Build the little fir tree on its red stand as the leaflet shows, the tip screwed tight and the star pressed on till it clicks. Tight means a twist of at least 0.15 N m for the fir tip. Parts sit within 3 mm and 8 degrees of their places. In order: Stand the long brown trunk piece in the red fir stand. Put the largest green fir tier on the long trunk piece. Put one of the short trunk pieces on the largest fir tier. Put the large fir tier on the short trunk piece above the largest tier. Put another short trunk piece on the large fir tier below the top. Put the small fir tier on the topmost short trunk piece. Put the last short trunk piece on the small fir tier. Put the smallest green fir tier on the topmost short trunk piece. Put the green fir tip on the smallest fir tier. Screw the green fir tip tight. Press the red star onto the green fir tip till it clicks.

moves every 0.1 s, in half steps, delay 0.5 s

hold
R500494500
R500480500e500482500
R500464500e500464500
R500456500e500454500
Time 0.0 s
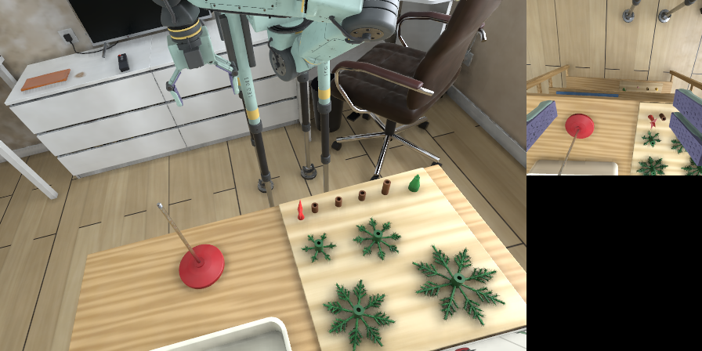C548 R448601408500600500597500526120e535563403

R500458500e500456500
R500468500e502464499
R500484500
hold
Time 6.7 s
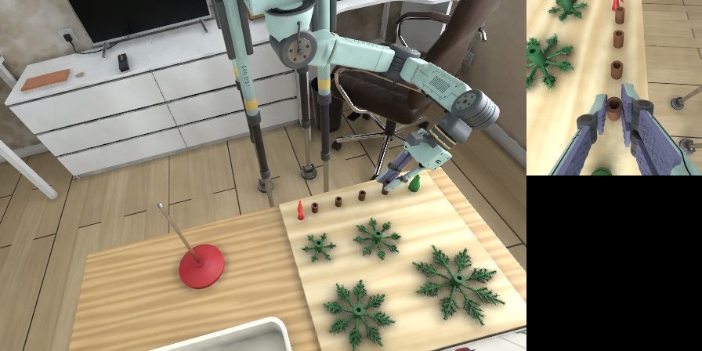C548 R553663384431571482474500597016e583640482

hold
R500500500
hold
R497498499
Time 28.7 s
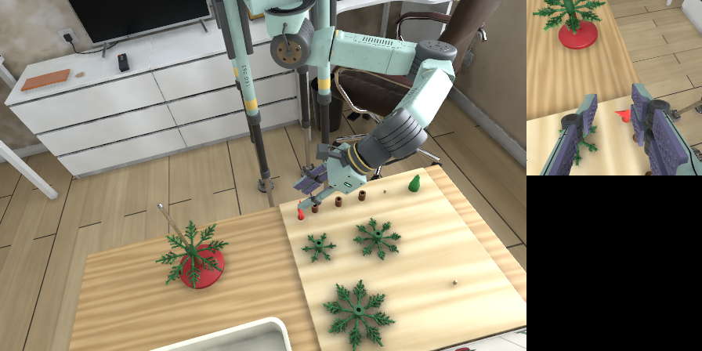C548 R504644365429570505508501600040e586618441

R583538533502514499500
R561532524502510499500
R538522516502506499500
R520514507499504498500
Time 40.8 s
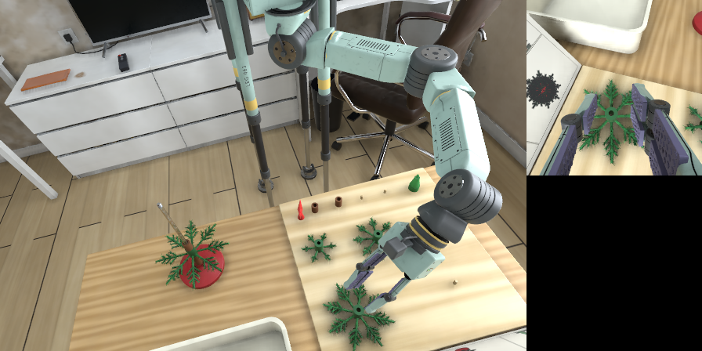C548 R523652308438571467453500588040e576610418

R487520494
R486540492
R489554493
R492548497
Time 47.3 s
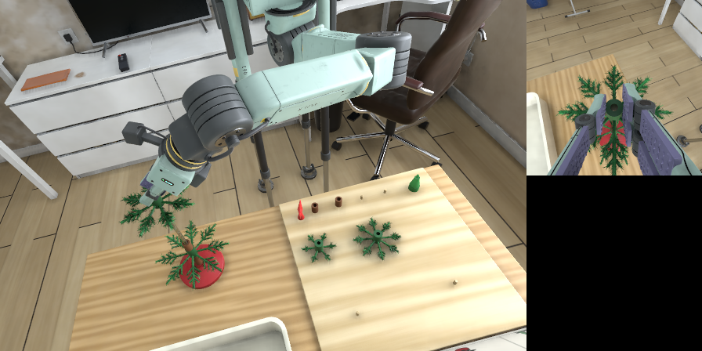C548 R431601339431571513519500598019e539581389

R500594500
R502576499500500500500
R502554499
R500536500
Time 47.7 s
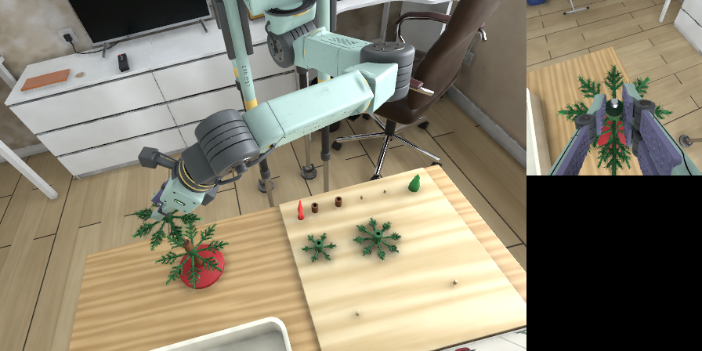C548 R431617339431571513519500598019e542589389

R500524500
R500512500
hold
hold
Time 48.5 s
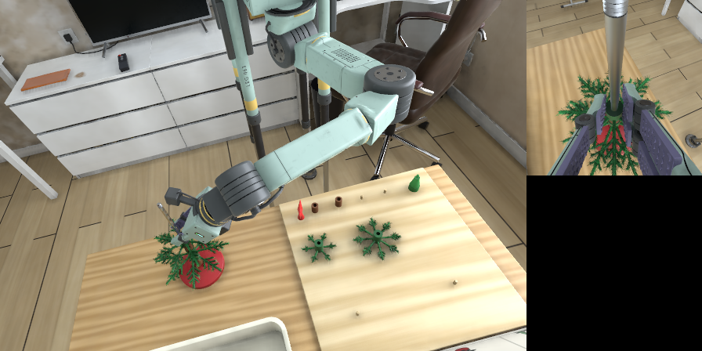C548 R431637339430571513519500598019e544599388

hold
hold
R504486499
R512472498
R534466494
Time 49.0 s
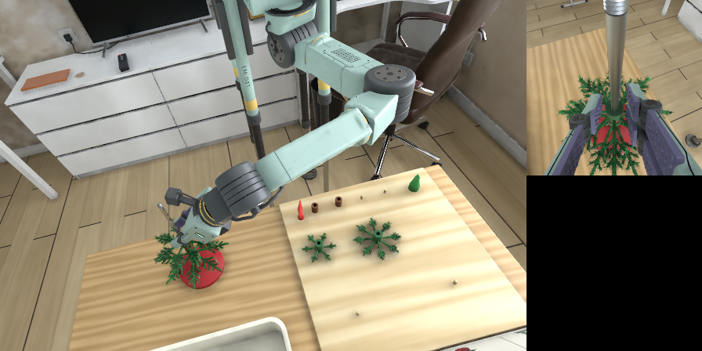C548 R431637339430571513519500598032e544599388

R558470491
R586482491500504500500
R606492496500506500508e551500534
R610502514502508499500e559508542
R611508533502508499500e567514554
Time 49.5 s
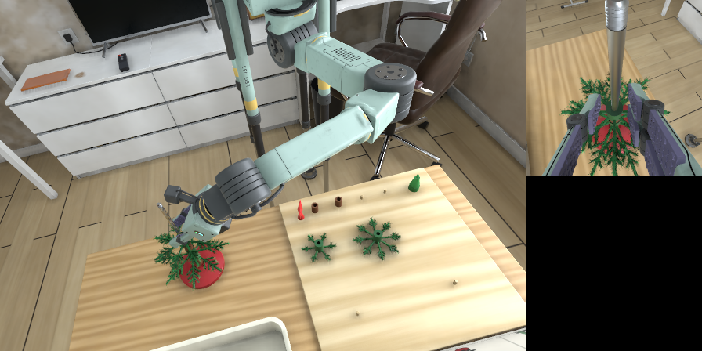C548 R433633339430571513519500598032e545598389

R608514547500510500500e567518558
R603518553500510500500
R600518554502510499500
R598520555502510499500
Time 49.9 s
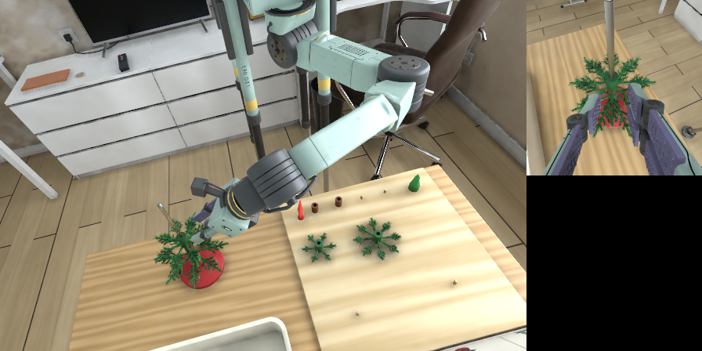C548 R451630337431571514521500598035e556598396

R598522555502510499500
R599526557500510500500
R599528557500510500500e543520574
R599534557502510499500e538514573
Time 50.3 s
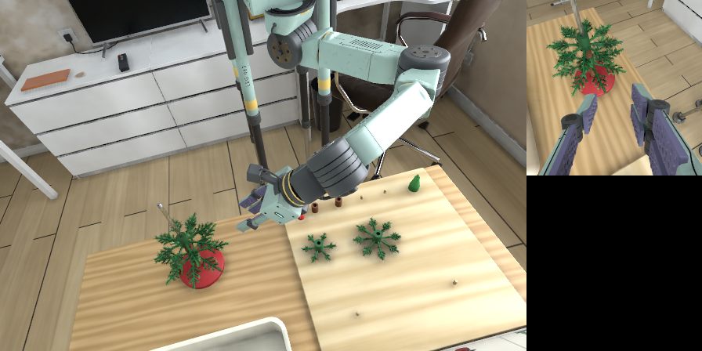C548 R476633348432571519527500596040e570602410

R595540554502510499500e529520566
R593548552501510497500
R585552549501510497500
R572558543502510499500
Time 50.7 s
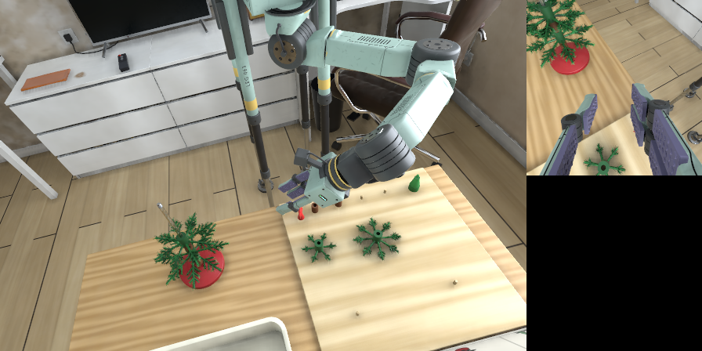C548 R494637358433570522533501595040e580607425

R552546529502508499500
R532532518
R516518509
hold
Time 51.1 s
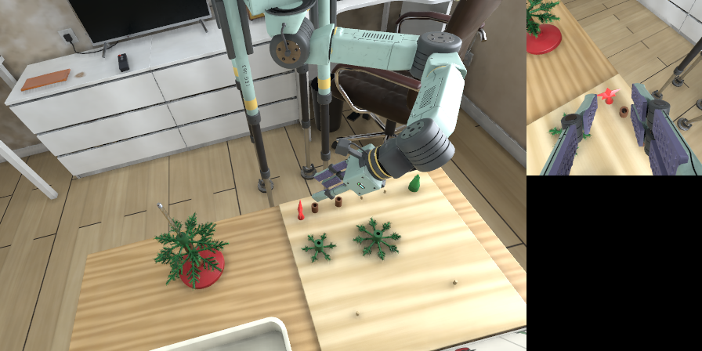C548 R514645369435571527538501592040e586612439

hold
hold
R493510503500502500490
R487522505
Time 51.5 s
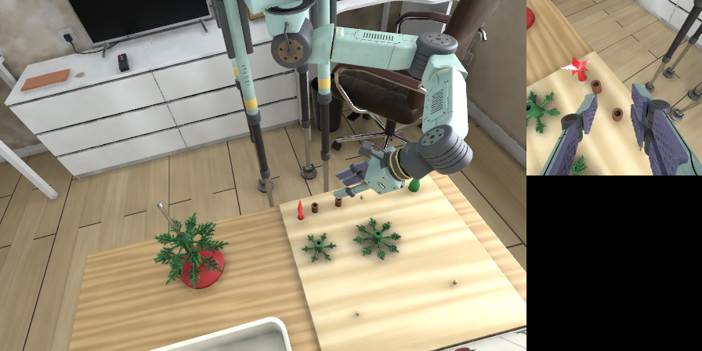C548 R524654375436571530542500591040e587616444

R485540506500500500500
R491552504
R495548504
R498534501
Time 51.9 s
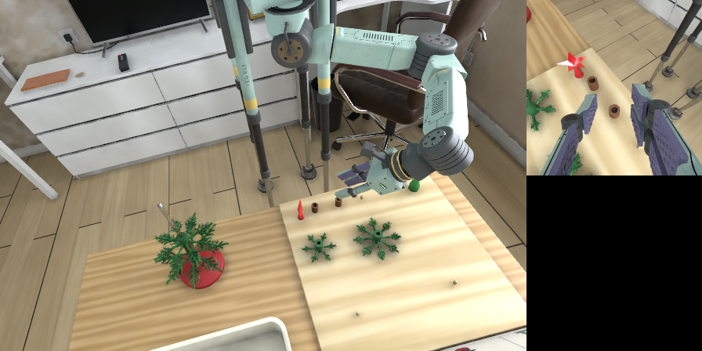C548 R524654375436571530542500591040e587616444

R500524500
R500518500
hold
hold
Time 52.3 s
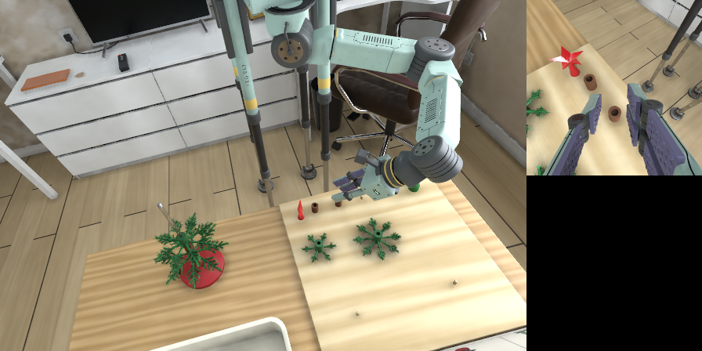C548 R521663376436571530543500590030e586621444

R500500500500500500470
hold
hold
hold
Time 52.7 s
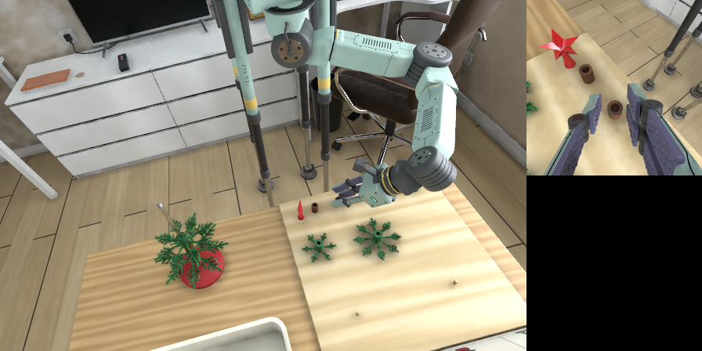C548 R521668376436571530543500590030e586623444

hold
hold
hold
hold
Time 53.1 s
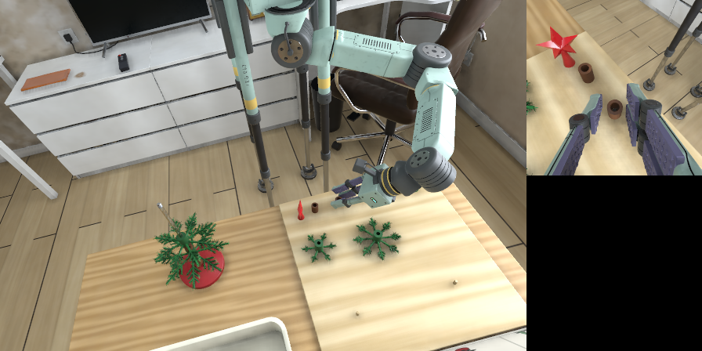C548 R521668376436571530543500590022e586623444

hold
hold
R500486500
R500470500
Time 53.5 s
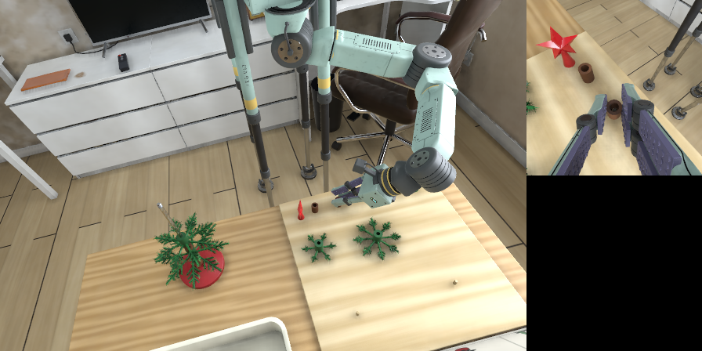C548 R521668376436571530543500590017e586623444

R500446500e507468502
R500430500e508456499
R500434500e506464498
R500454500
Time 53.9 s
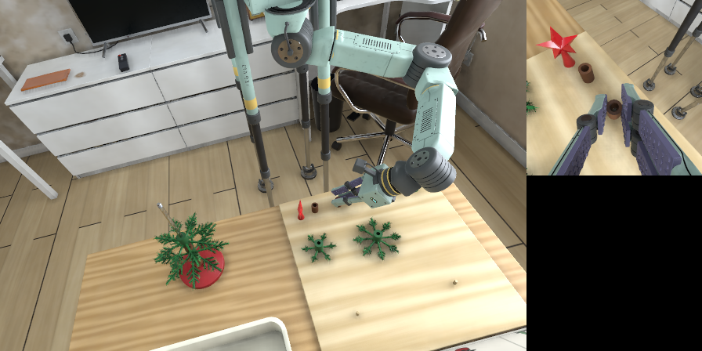C548 R521667376436570530543500590016e586623444

R500476500
R500492500
hold
hold
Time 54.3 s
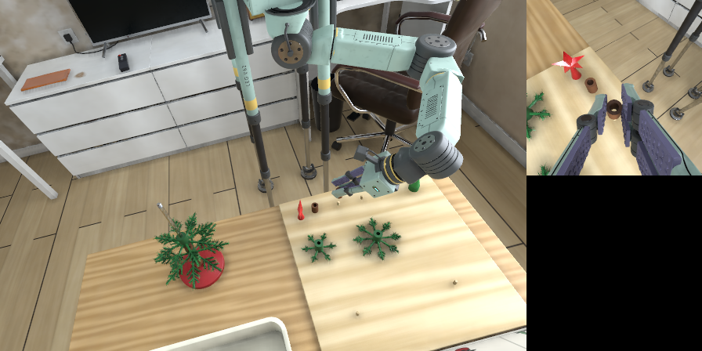C548 R521655376436571530542500591016e587616444

R492490497500498500500
R482478492
R465458486500494500500
R447442478500490500500
R434430474498488501500
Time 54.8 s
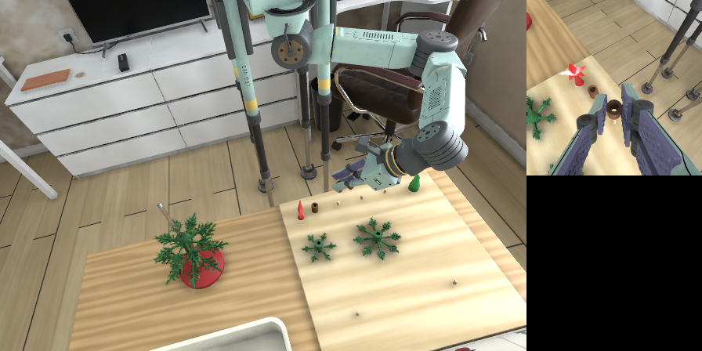C548 R521652376436571530543500590016e587614444

R427428470498488501500
R423430467500488500500
R419430467501488502500e479454450
R418432465501488502500e478454453
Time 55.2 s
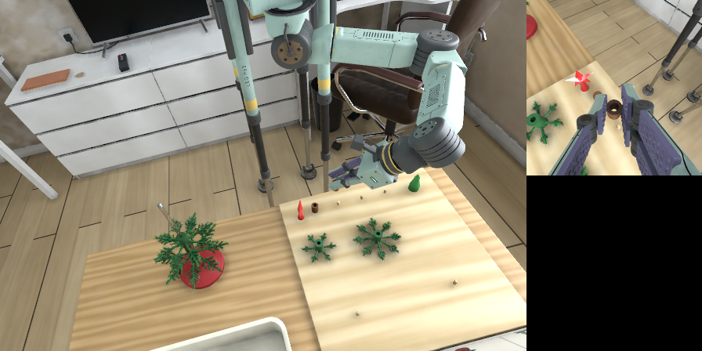C548 R516645374435571528540500592016e586611440

R419436467499488503500e474454454
R416438466499488503500
R416440464498488501500
R411440463500486500500
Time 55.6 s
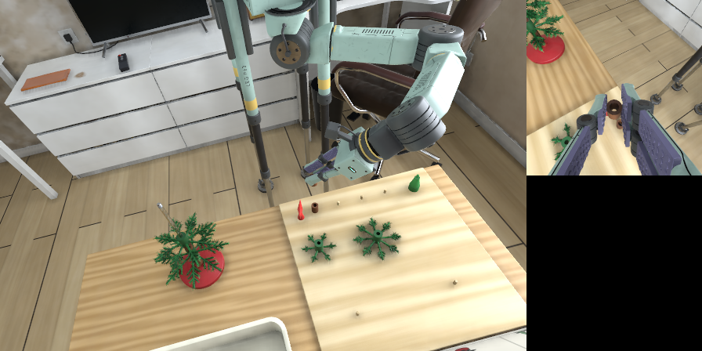C548 R501631368434571523532500595016e583602431

R411444463500486500500
R410446461499486503500
R410448461499488503500
R409450462498488501500e442452456
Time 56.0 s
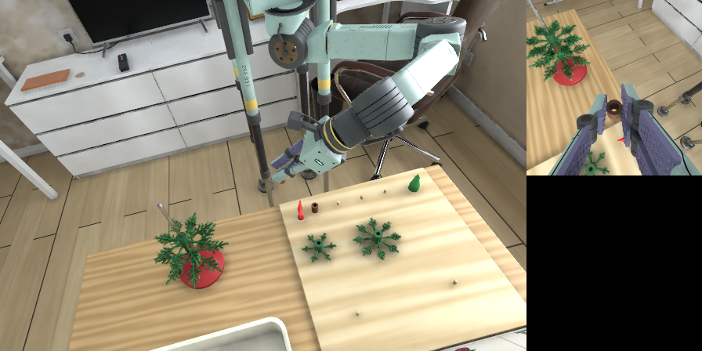C548 R481616359432571517523500597016e576592420

R409452462498488501500e437450458
R408458460500486500500
R408468460500486500500
R416488464498488501500
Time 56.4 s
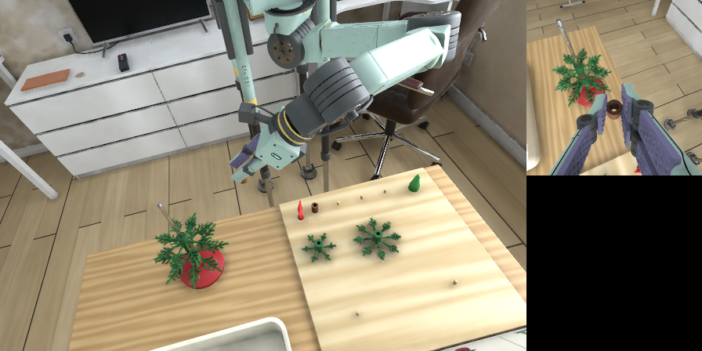C548 R465606353430571511515500599016e565583409

R430508469498490501500
R455520477
R475524486498494501500
R491516493
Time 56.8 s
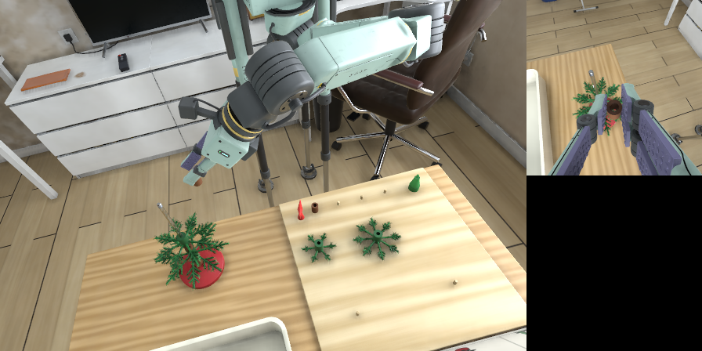C548 R445596345430571506507499600016e551574400

R499506498
hold
hold
R500508500
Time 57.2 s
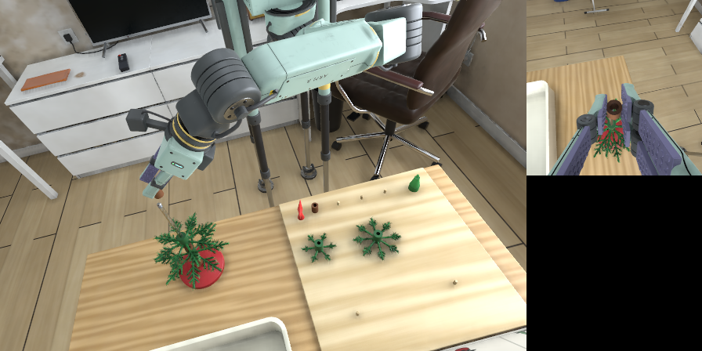C548 R432597339430571501501500600016e543573395

R500514500
R500518500
R500520500
R500532500
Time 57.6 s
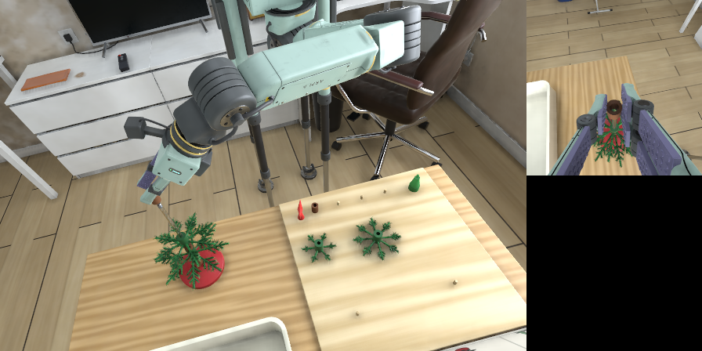C548 R431599339429571500500500600016e544573395

R502548499
R502568499
R501582497e511530496
R499584498500500500500e509532495
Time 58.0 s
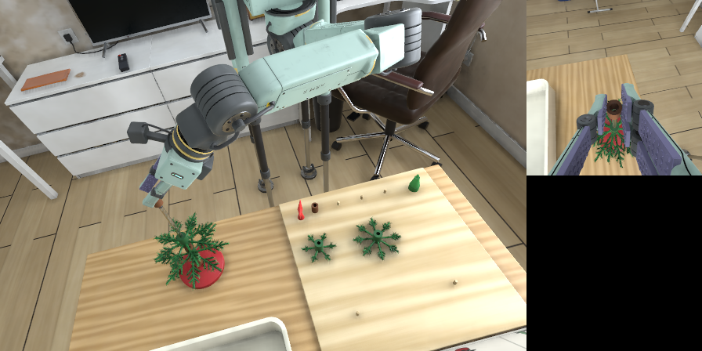C548 R431602339429571500500500600016e544575395

R502582499e509532495
R502564499
R502546499
R502528499
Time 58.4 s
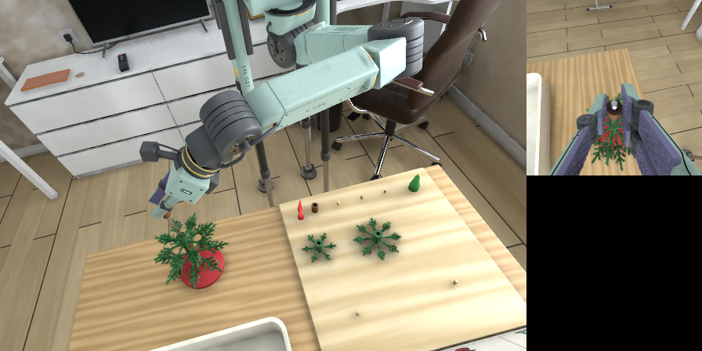C548 R431615339429571500500500600016e546580394

R502520499
hold
hold
R499500498
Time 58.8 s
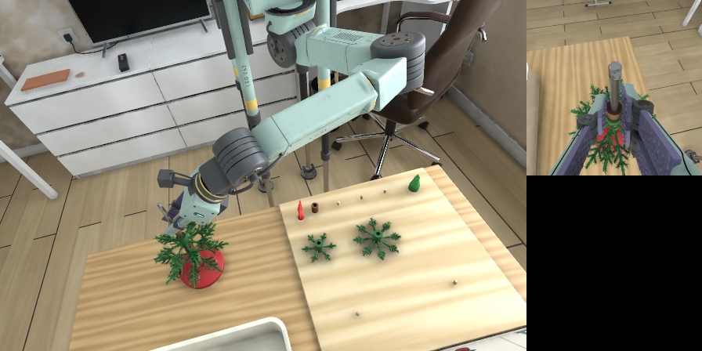C548 R431628339429570500500500600016e547586393

hold
R501500497500500500516
R502500499
hold
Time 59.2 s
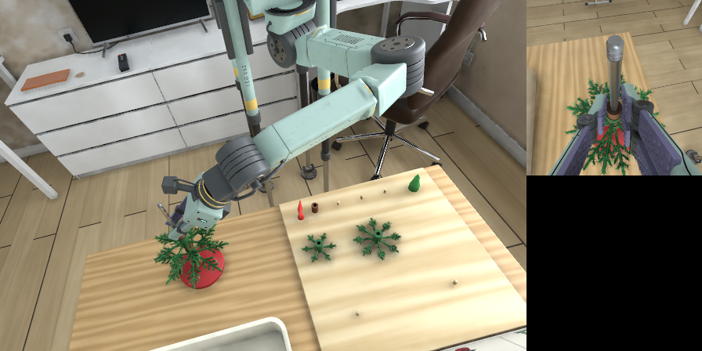C548 R431631339429571500500500600016e548587392

hold
hold
hold
hold
hold
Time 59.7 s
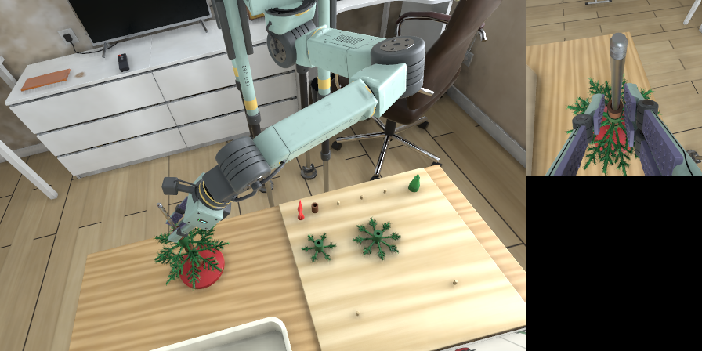C548 R432631339429571500500500600031e548587392

R502486499
R511474500
R534466500
R558470501500498500500
R584482500500490500500
R601494502500484500508
R613502504500480500500
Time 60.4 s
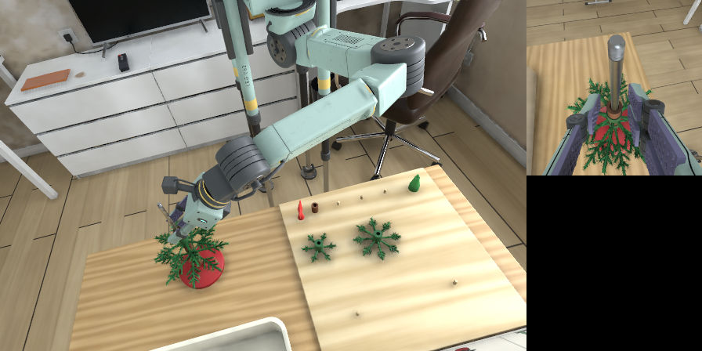C548 R432629339429571500500500600032e548586393

R615508510500476500500e577494584
R610516514502476499500e569496585
R615520514502476499500e564498589
R615520514500476500500e558504591
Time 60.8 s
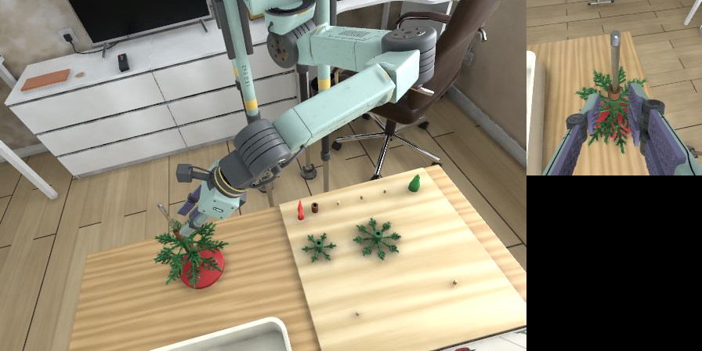C548 R448624339430571495494500600032e559585402

R613522515500476500500e549504590
R612524518502476499500
R609526516502476499500
R611528516500476500500
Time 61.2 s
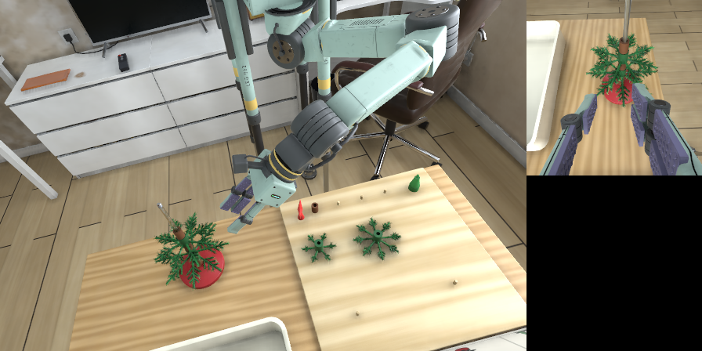C548 R469626341431571485479500598040e574584420

R611530516500476500500
R611534516502476499500
R606538515502476499500
R604546516500476500500
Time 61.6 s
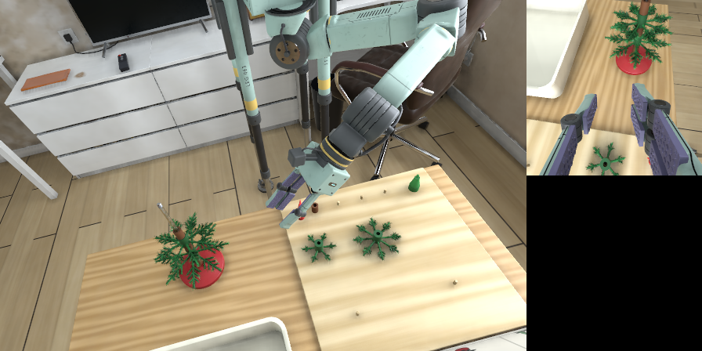C548 R492631344435571473462500592040e584586439

R600548515499476498500e508514566
R590552513501478497500e504508556
R579550511502480499500
R554540507500486500500
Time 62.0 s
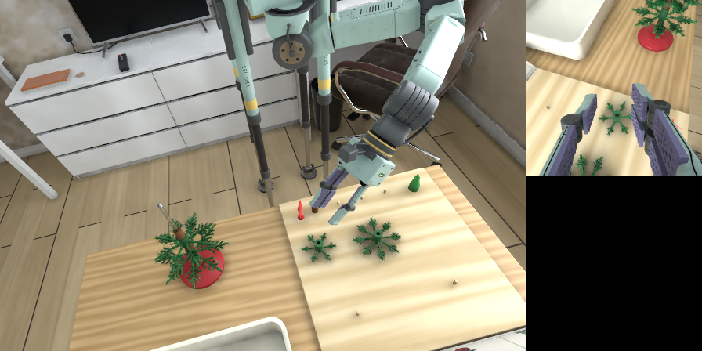C548 R516638348440571462446500584040e589590456

R534526504500490500500
R513512501
hold
hold
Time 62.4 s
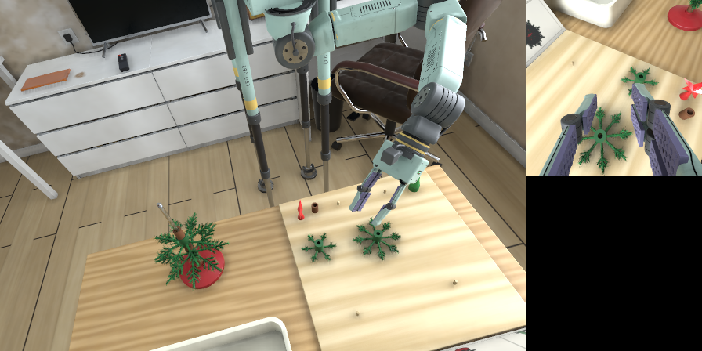C548 R536648351448571452433500574040e590594468

hold
R494508496500500500492
R490522491
R490540491
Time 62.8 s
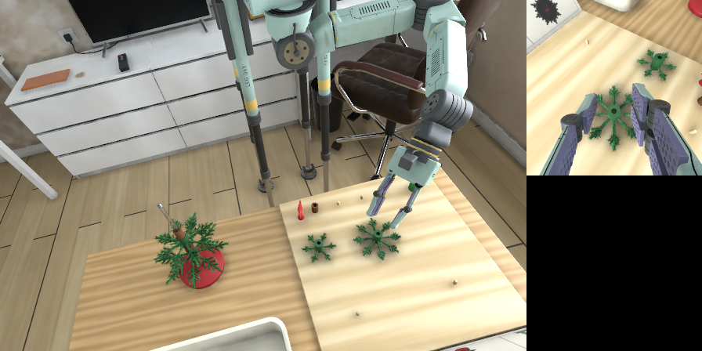C548 R542653351450570450429500570040e590596470

R493552492
R496548495
R497534499
R500522500
